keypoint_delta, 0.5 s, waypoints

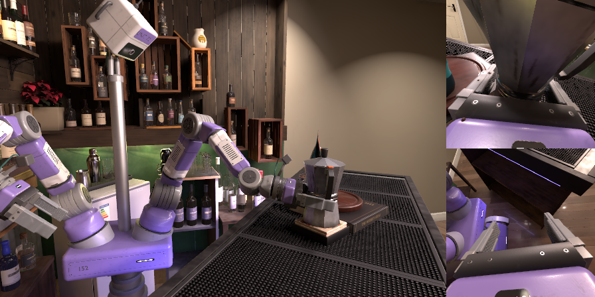R -398 258 591, 71 68 22, 32 -3 -95, 94. L 291 249 711, 94 15 -29, -29 0 -96, 94. Camera 360, 0 15 99, 100 1 0

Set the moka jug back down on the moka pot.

R500500500 L416487526499502499499500499
